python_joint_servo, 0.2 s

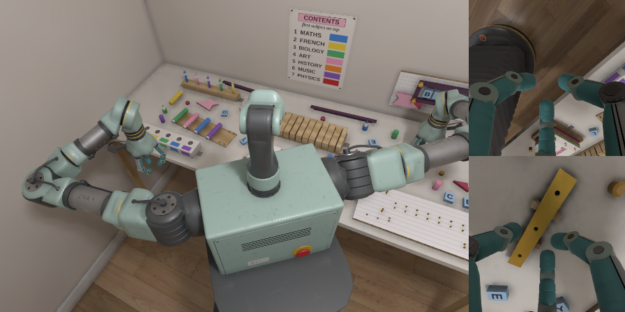R joints 42 96 -69 83 -102 75 5, 280 -674 49, 0 0 -100, -77 64 0, 28, tips 0 -39 147, 12 7 147, -11 7 146. L joints 83 64 -68 129 -130 131 48, 369 301 216, 0 0 -100, 85 52 0, 29, tips 0 23 147, 19 -11 147, -20 -11 147. Torso joints 366. Base. Camera -321 78 996, 64 -5 -77, -21 -97 -10
right.servo_j([0.730, 1.678, -1.207, 1.449, -1.786, 1.308, 0.079])
right.gripper.move(0.028)
right.move_thumb(0.000, -0.039, 0.147)
right.move_index(0.012, 0.007, 0.147)
right.move_middle(-0.011, 0.007, 0.146)
left.servo_j([1.456, 1.120, -1.186, 2.243, -2.264, 2.287, 0.846])
left.gripper.move(0.029)
left.move_thumb(0.000, 0.023, 0.147)
left.move_index(0.019, -0.011, 0.147)
left.move_middle(-0.020, -0.011, 0.147)
torso.move(0.366)
base.move(0.000, 0.000, 0.000)

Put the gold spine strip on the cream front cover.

right.servo_j([0.707, 1.647, -1.241, 1.424, -1.761, 1.237, 0.098])
right.move_index(0.011, 0.007, 0.147)
right.move_middle(-0.012, 0.007, 0.147)
left.servo_j([1.456, 1.120, -1.187, 2.242, -2.264, 2.288, 0.845])
left.gripper.move(0.030)
left.move_index(0.020, -0.011, 0.147)
left.move_middle(-0.020, -0.012, 0.147)
